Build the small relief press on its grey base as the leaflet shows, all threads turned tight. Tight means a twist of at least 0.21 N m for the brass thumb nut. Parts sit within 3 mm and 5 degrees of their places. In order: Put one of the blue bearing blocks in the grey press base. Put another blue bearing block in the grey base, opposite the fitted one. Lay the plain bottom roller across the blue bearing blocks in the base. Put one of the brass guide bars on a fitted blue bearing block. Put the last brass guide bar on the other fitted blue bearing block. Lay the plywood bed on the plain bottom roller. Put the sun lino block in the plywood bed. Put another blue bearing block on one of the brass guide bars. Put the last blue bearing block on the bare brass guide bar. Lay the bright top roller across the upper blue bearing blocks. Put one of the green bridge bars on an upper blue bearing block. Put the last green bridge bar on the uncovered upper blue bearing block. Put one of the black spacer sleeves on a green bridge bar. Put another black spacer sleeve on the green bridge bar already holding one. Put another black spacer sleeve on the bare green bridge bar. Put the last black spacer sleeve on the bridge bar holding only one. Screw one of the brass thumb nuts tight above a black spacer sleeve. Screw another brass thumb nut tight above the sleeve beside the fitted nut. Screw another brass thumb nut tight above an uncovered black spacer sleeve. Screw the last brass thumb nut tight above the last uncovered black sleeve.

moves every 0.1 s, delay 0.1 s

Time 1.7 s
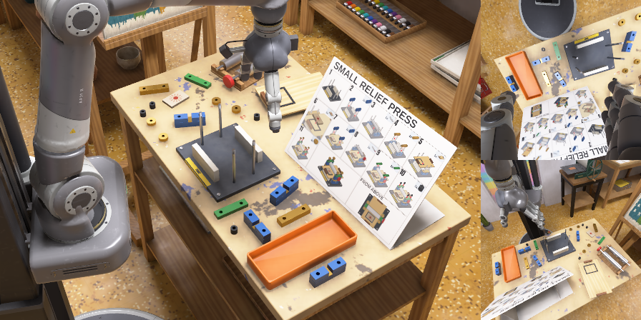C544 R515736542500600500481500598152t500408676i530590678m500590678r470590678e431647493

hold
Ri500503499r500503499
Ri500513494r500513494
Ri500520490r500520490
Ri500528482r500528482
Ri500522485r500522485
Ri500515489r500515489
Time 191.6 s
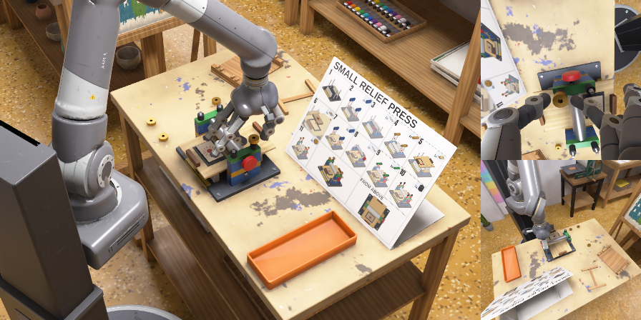C544 R509784561499600501405499468035t500470676i530614666m500528678r470614666e437654532

R499501501499485499500i500510492r500510492
R500500499500466499500i500508494r500507494
R501500499500453500500
R501500499500449500500r500502498
R500500500500449500500i500501499
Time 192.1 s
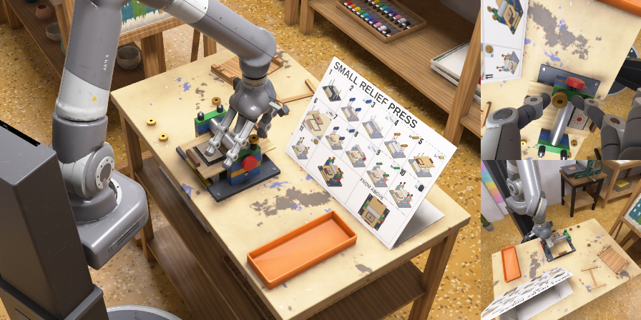C544 R509785561500600500445500416036t500470676i530623658m500528678r470624658e440653528

R500500500500448500500i500502498
R501500500500449500500r500503498
R501500500500449500500
R501499500500449500500r500502498
R501499500501450500500
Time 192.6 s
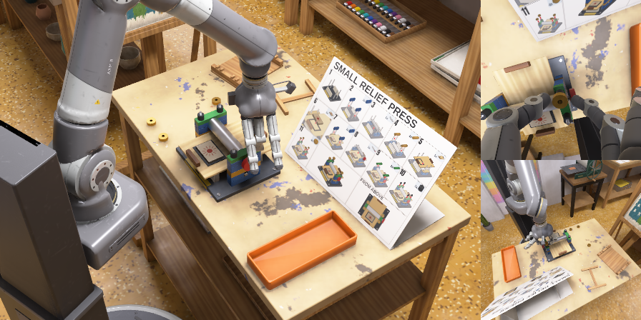C544 R509785561500600499542499409036t500470676i530623659m500528678r470625657e443652524

R501500500501450500500
R500500500500451500500i500503497
R500500501500451500500
R500500501500451500500
R501500500500451500500
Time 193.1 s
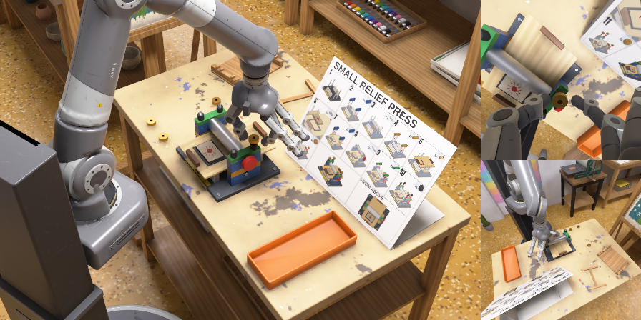C544 R509785561500600500599500484036t500470676i530622659m500528678r470625657e445652520

R500500501500451500500
R500500501500451500500
R500500500500451500500
R500500500500451500500
R499500500500450500500
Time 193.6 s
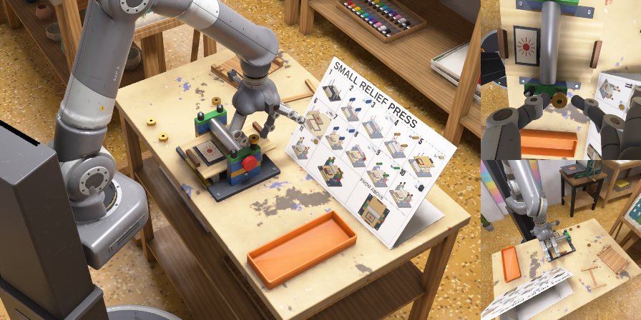C544 R509785562500600500569500572036t500470676i530622659m500528678r470625657e448652517

R499500501500451500500e507500492
R499500500500451500500
R500500500500451500500
R499500500500451500500
R499500500500451500500
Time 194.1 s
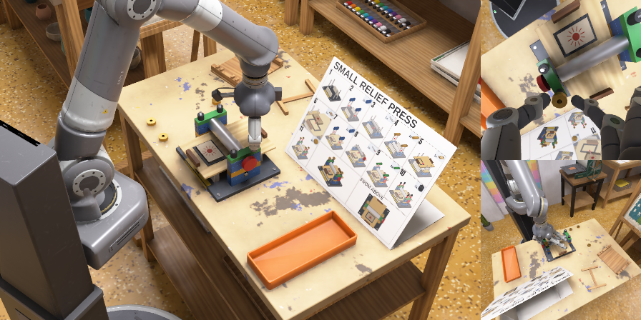C544 R509785562500600500489500599036t500470676i530622659m500528678r470625657e450652514

R499500499500451500500i500502498
R500500499500451500500t500505500m500496500
R500500500500451500500
R500500499500451499500m500496500
R499500499500451500500t500504500m500496500
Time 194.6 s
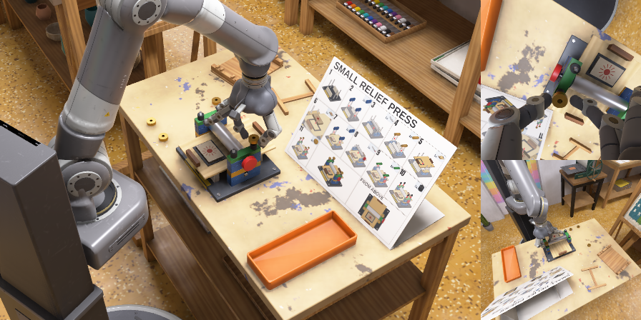C544 R509785562500600500412500547029t500473676i530621660m500525678r470625657e453652510

R499499500500463500500t500501500m500498500
R500500501500502500500t500504499i500501499m500494499r500497503
R499500501500537500500t500507498i500498502m500490497r500493506
R500500501500549500500t500510497i500494505m500487496r500493506
R500500500500550500500i500492506m500490496r500492506
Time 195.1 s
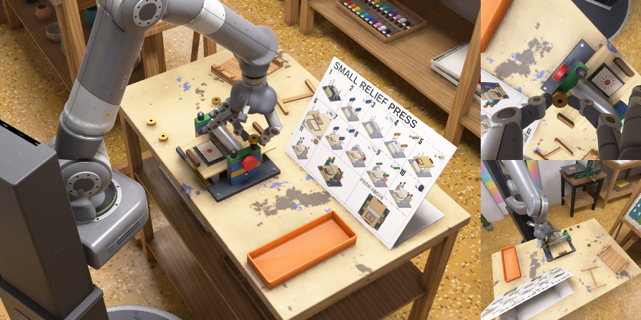C544 R509785562500600500415500553022t500475676i530619662m500520677r470619662e453652510

R500500500500550500500t500511497i500491506m500489496r500492506
R500500500500550500500i500493505r500492506
R500499501500550500500i500492505r500492505
R500499501500549500500i500492505r500492505
R500500501500549500500t500509497m500490497r500492505
